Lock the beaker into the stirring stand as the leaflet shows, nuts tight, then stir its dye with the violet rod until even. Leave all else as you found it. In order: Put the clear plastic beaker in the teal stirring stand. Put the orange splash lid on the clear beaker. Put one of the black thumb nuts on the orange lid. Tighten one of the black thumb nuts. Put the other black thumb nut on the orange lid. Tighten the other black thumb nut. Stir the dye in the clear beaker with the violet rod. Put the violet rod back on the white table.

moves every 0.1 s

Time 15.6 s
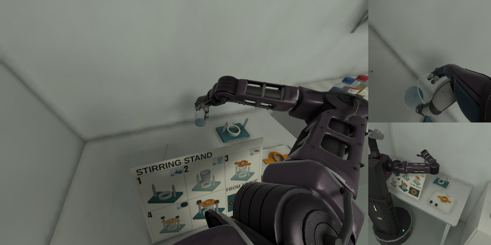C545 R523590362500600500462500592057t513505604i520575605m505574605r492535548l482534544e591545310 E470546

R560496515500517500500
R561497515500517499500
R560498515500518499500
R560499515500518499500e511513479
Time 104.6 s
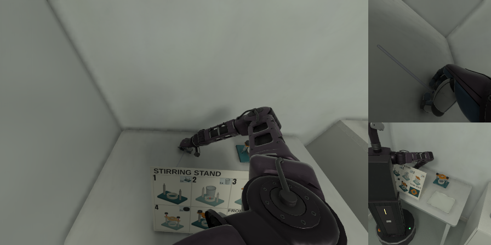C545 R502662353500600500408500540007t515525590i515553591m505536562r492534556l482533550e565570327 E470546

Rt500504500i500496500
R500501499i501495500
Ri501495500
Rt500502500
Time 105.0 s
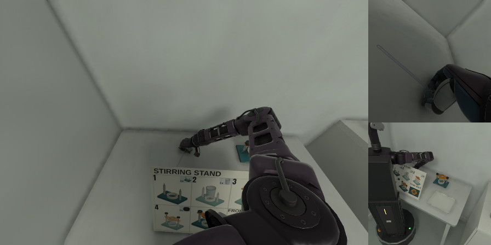C545 R502662353500600500408500540000t515529590i516547591m505536562r492534556l482533550e565570327 E470546

Rt500503500i500496500
Rt500504500i500496500
Rt500504500i500499500
Rt500501499i500499499
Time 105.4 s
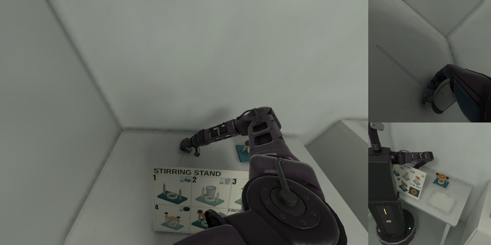C545 R502662353500600500408500540000t515532591i516544592m505536562r492534556l482533550e565570327 E470546

Rt501503498i501497498m500500498r500500497l501500498
Rm500500497
R500492500501500500500i501496498
R502477501502500499500i500496499m500500497r500500498l501500498
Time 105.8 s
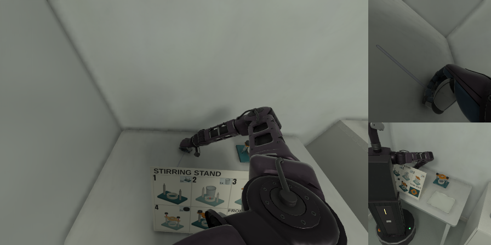C545 R502661353500600500408500540000t515532590i516544591m505537560r492534553l482533548e566569326 E470546

R507460504504500498500r500500498
R512450506506500497500m500500497r500500498l500500498
R516445508508499497500t500504499i501496498r500500498l500500498
R518444508509499496500
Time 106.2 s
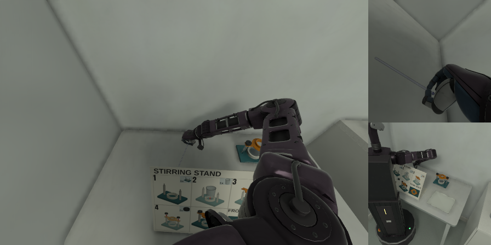C545 R507642357503600509408500540000t515532590i516544592m505537557r492534551l482533546e575558324 E470546

R519445508510499495500t500504498m500500498r500501498l500501498
R522445508511499495500
R528448507512499494500
R534452504514499493500
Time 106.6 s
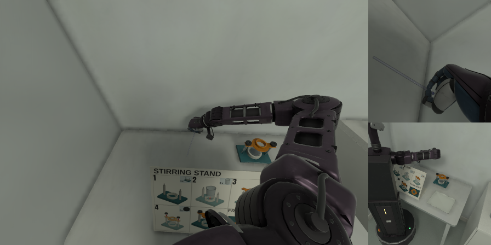C545 R516620361510597524408500539000t515532590i516544592m505537555r492534549l482534544e588550314 E470546

R540457502516499493500m500501499r500501499l500501500
R544462500518499492500
R547468499519499492500
R551473497520499491500
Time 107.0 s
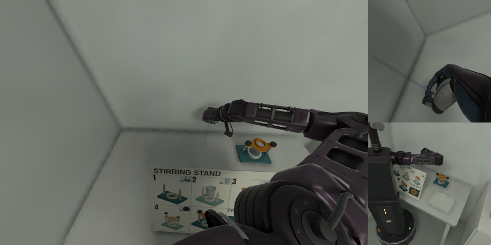C545 R534604362518586547407499537000t515532590i516544592m505538554r492535548l482535544e601553296 E470546

R553477495520499491500e523514442
R555480493520499491500e517513441
R555483492521499492500e513508439
R556486490521499491500e508503440
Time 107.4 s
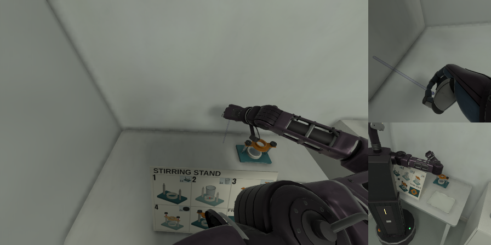C545 R557594361526567570406499535000t515532590i516544592m505538554r492535548l482535544e609557272 E470546

R556488487520499492500
R555490485519499492500
R556493483519500493500
R555496481518500493500
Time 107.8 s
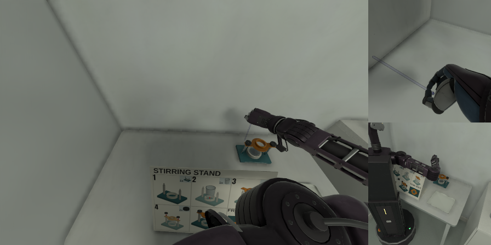C545 R581590356531542586406499534000t515532590i516544592m505538554r492535548l482535544e610554250 E470546

R552498480517499493500
R546499480515499494500
R533500485511499496500t500503499i500495497e498494488
R515500492
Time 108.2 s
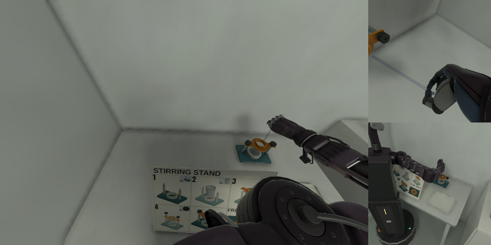C545 R600588348532520593406500533000t515532590i516544592m505538554r492535548l482535544e608549240 E470546

hold
R498500501
hold
R498502502
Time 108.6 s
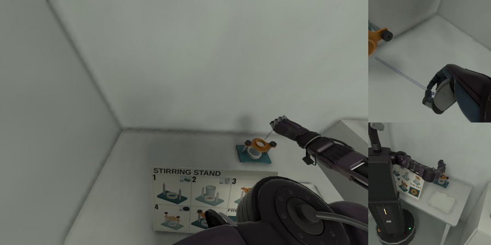C545 R601588348532519593405500533000t515532590i516544592m505538554r492535548l482535544e608549240 E470546

R499513505498501501500
R499527509496501502500
R499538508
R499543504
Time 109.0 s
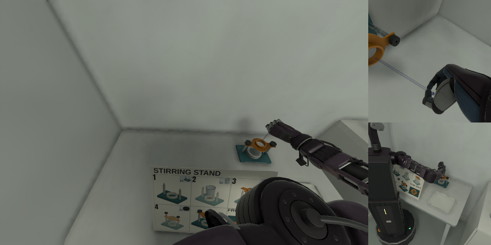C545 R601598350532523592406499534000t515532590i516544592m505538554r492535548l482535544e609555244 E470546

R499545500
R498544499
R498541500499500500500
R498534501
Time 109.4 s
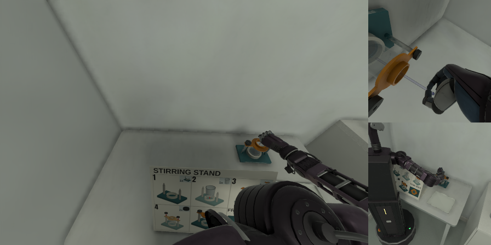C545 R601616350532523592406499533000t515532590i516544592m505538554r492535548l482535544e608567248 E470546

R498520500
hold
hold
R499499500
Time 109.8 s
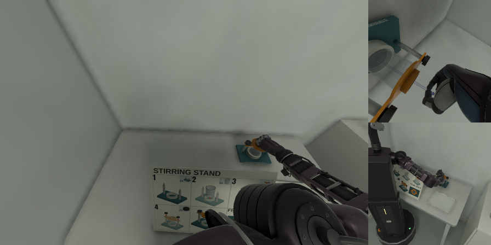C545 R601621350532523592406499533000t515532590i516544592m505538554r492535548l482535544e607570249 E470546

hold
hold
Ri501495496
R499500501
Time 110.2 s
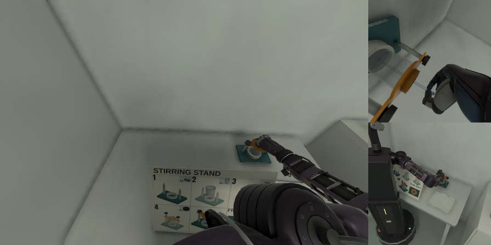C545 R601621350532523592406499533000t515532590i516544592m505538554r492535548l482535544e607570249 E470546

hold
hold
hold
R503499503
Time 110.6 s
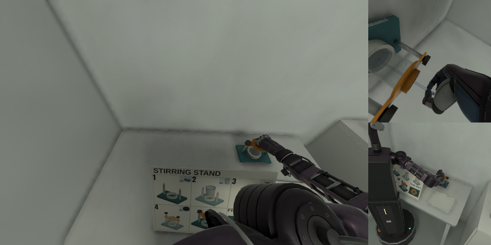C545 R601622350532523592406499533000t515532590i516544592m505538554r492535548l482535544e607570249 E470546

R508499504
R506500497
R500500488
R489499488
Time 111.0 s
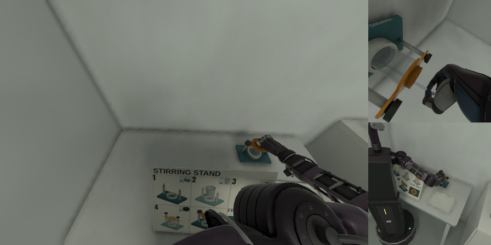C545 R604622349532524592406499533000t515532590i516544592m505538554r492535548l482535544e607569248 E470546

R482499495
R483500508
R491500517
R503500518
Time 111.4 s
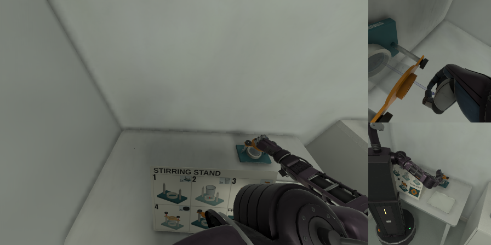C545 R599621351532523592406499533000t515532590i516544592m505538554r492535548l482535544e607572248 E470546

R513500512
R516499499
R512499488
R501499482
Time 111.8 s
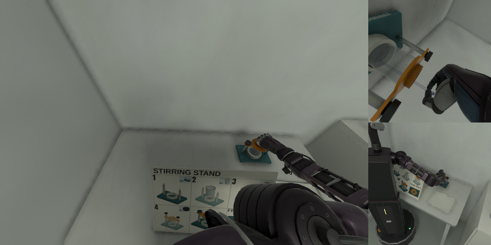C545 R604622351532524592406499533000t515532590i516544592m505538554r492535548l482535544e607569251 E470546

R490499484
R483499494
R481500506
R489500515
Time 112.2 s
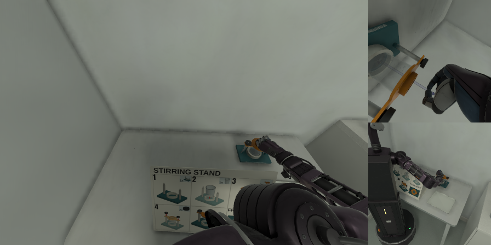C545 R599621349533523592406499534000t515532590i516544592m505538554r492535548l482535544e606571247 E470546

R500500519
R511500513
R516499503
R513499490
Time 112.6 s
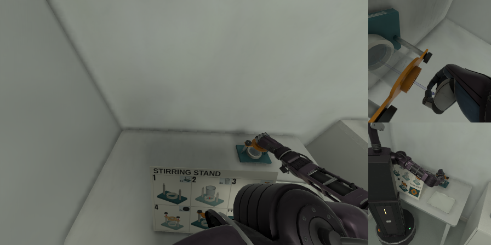C545 R602622353532524592406499533000t515532590i516544592m505538554r492535548l482535544e607570251 E470546

R505499483e502490493
R493499483e499497487
R483499490
R482500503
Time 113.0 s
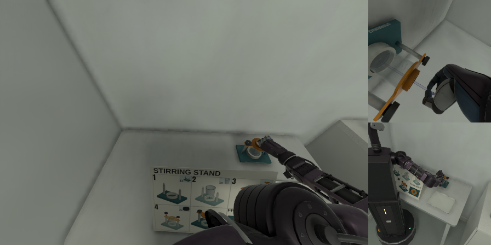C545 R601621347532523592406499534000t515532590i516544592m505538554r492535548l482535544e607569247 E470546

R486500514
R497500519
R508500516
R516500504
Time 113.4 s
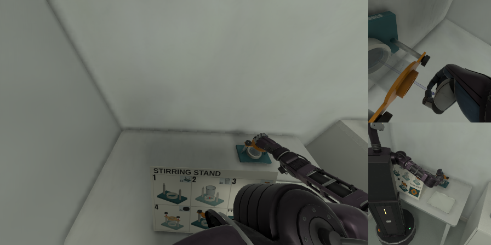C545 R600621353532523592406499533000t515532590i516544592m505538554r492535548l482535544e607571251 E470546

R516499492
R507499484
R496499482
R485499489
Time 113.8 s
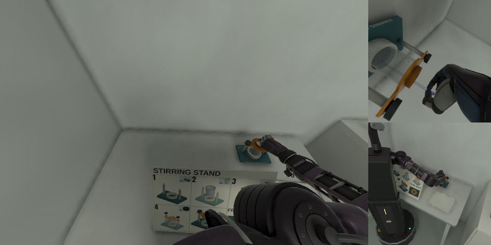C545 R604621348532523592406499533000t515532590i516544592m505538554r492535548l482535544e607568248 E470546

R480500499
R485500512
R494500519
R506500517
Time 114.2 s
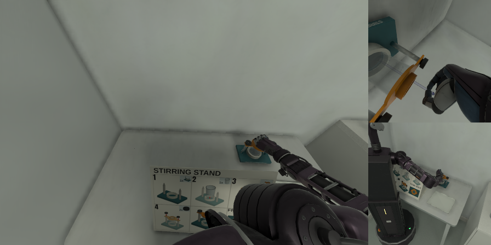C545 R599621351532523592406499533000t515532590i516544592m505538554r492535548l482535544e607572249 E470546

R515500508
R516499495
R510499485
R498499482
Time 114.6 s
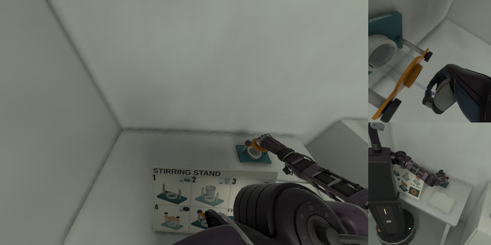C545 R604621350532524592406499533000t515532590i516544592m505538554r492535548l482535544e608569250 E470546

R487499487
R482500498
R483500509
R492500517
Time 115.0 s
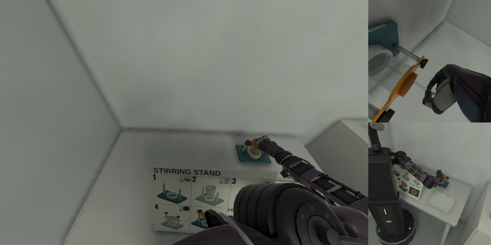C545 R599621349533523592406499534000t515532590i516544592m505538554r492535548l482535544e607571247 E470546

R503500518
R513500510
R517499499
R511499487
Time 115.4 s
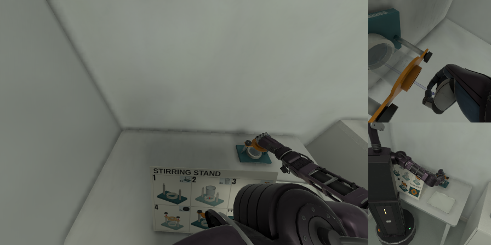C545 R603622353532524592406499533000t515532590i516544592m505538554r492535548l482535544e607570252 E470546

R501499482
R489499485
R482499494
R483500507
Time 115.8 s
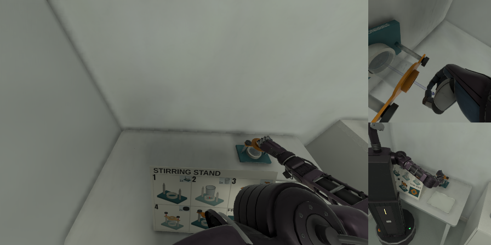C545 R601621347532523592406499534000t515532590i516544592m505538554r492535548l482535544e607570246 E470546

R489500516
R500500518
R511500513
R516499501
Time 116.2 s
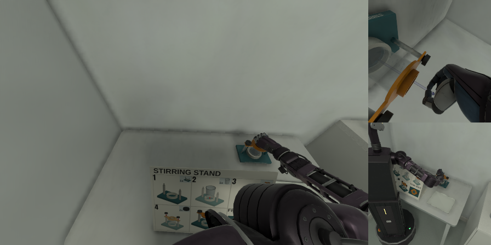C545 R601621353532523592406499533000t515532590i516544592m505538554r492535548l482535544e607571251 E470546

R514499490
R503499483e501492491
R492500483
R483500492
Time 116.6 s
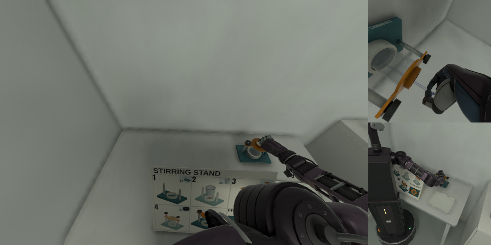C545 R603621348532524592406499533000t515532590i516544592m505538554r492535548l482535544e607568248 E470546

R481499504
R488500514
R498500519
R509500514
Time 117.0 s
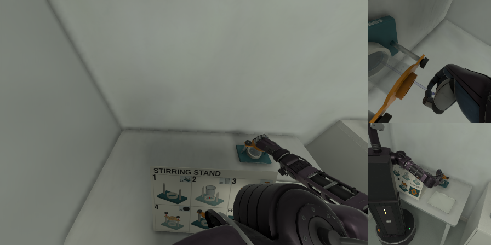C545 R599621352532523592406499534000t515532590i516544592m505538554r492535548l482535544e607571250 E470546

R516499505
R514499492
R507499484
R495499483
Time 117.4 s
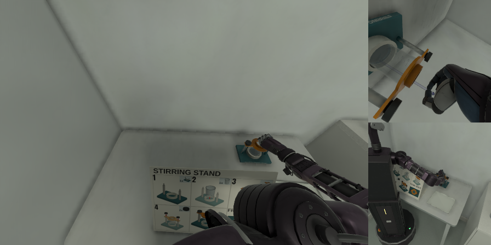C545 R604621350532524592406499533000t515532590i516544592m505538554r492535548l482535544e608568250 E470546

R485500489
R481500501
R484500512
R495500518
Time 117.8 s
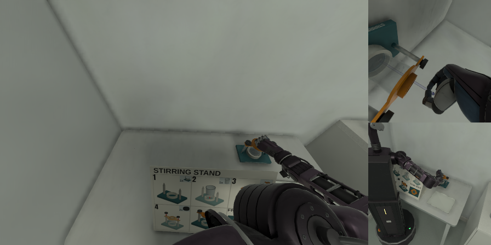C545 R599621350532523592406499534000t515532590i516544592m505538554r492535548l482535544e607571248 E470546

R507500517
R515500507
R516499495
R508499486
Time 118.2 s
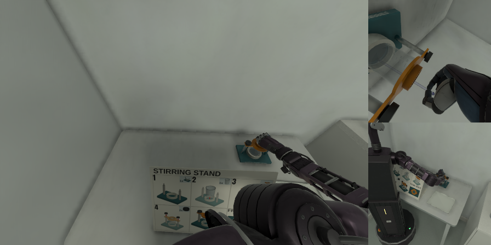C545 R603622352532524592406499533000t515532590i516544592m505538554r492535548l482535544e608569252 E470546

R497499484
R491499493
R491500504
R494500507
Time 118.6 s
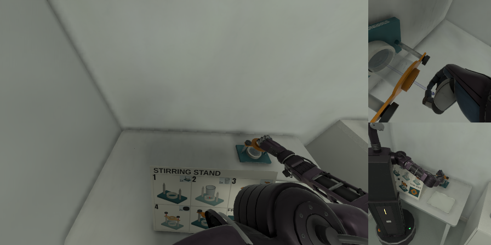C545 R602621350532523592406499534000t515532590i516544592m505538554r492535548l482535544e607569249 E470546

R497500504
hold
hold
R499483500
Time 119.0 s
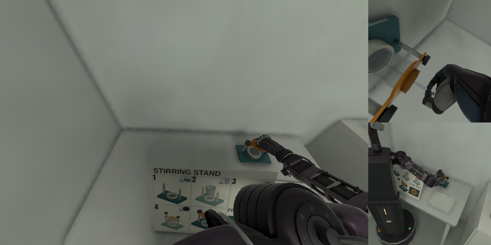C545 R601621350532523592406499533000t515532590i516544592m505538554r492535548l482535544e607570249 E470546

R499465501
R498449500
R496443501
R489445504498499501500
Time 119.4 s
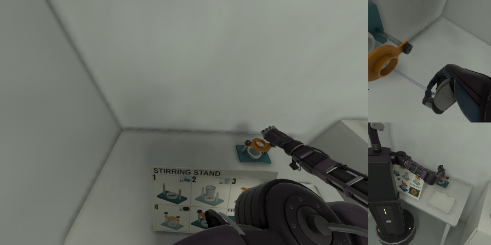C545 R601603350532524592406499533000t515532590i516544592m505538554r492535548l482535544e609558245 E470546

R478452509495500502500
R462466516492500503500
R449479521489500504500
R443489524485500506500
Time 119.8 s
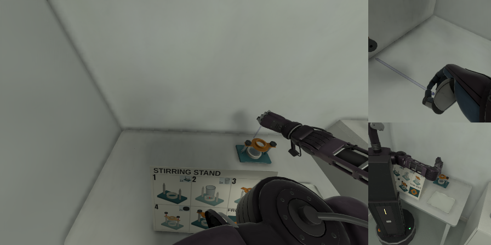C545 R588589356531535588406499533000t515531591i516544592m505538554r492535548l482535544e610551249 E470546

R444494526481500507500e503505547
R452502527475500509500
R460510527470500510500
R472518524468501511500e490485561
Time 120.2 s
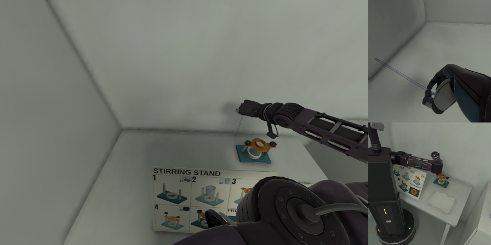C545 R568591366525566571406500534000t515531591i516544592m505538554r492535548l482535544e610546271 E470546

R484522521468501512500
R501525516467501513500
R517528512468501513500
R534529506471501512500
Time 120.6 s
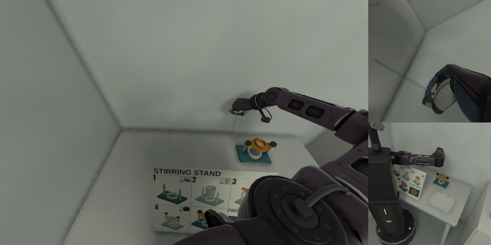C545 R567602371513594532406501535000t515531591i516544592m505538554r492535548l482535544e605548289 E470546

R546528501474501511500
R549524497479501508500
R543518495486500506500
R526510496492500503500
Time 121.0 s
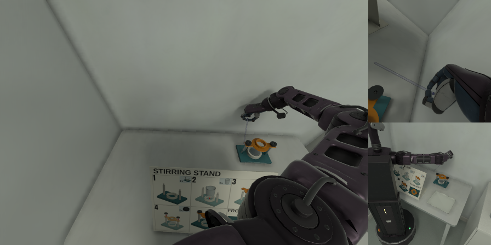C545 R585612370500600502406499535000t515531591i516544592m505538554r492535548l482535544e598550301 E470546

R510503498
hold
hold
R499499499500501499500
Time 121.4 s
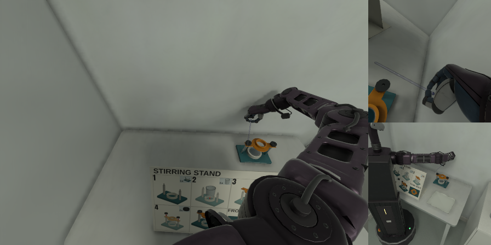C545 R588613370499600500406499535000t515531591i516544592m505538554r492535548l482535544e597551303 E470546

hold
hold
hold
hold
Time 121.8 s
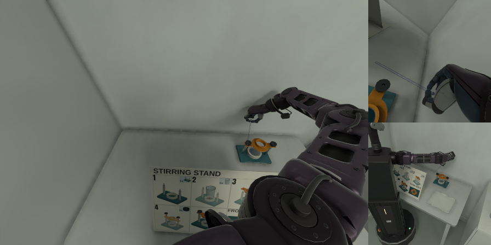C545 R588613370500600500407500536000t515531591i516544592m505538554r492535548l482535544e597551302 E470546

hold
R499499498
hold
hold
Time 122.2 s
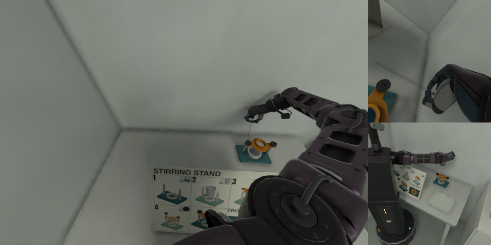C545 R588613370500600500407500536000t515531591i516544592m505538554r492535548l482535544e598551302 E470546

hold
R483503495498500501500
R467508491496501502500
R454513489495501502500
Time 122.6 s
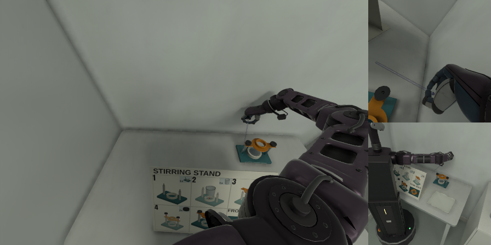C545 R582615368499600497407500537000t515531591i516544592m505538554r492535548l482535544e598551301 E470546

R446518489496501501500
R442521489497501501500
R443521489497501502500
R443521489497501502500
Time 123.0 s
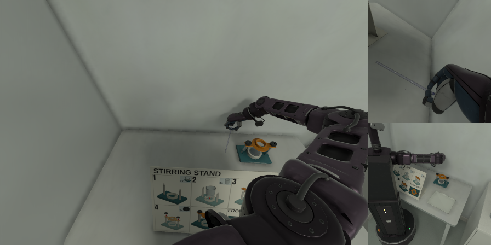C545 R560623363497600492408500538000t515531591i516544591m505538554r492535548l482535544e598551302 E470546

R442521490497501502500
R442521490498501501500
R442521490498501501500
R442522490498501501500e478508525
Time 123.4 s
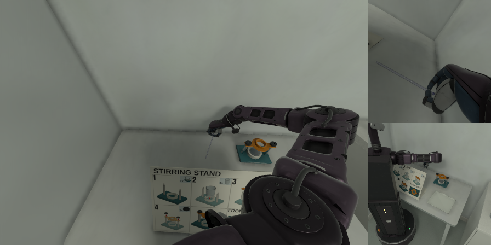C545 R537632359495599488408500539000t515531591i516544591m505538554r492535548l482535544e592555309 E470546

R442522491498500501500
R443521492499500501500
R444521490498501501500
R447519491
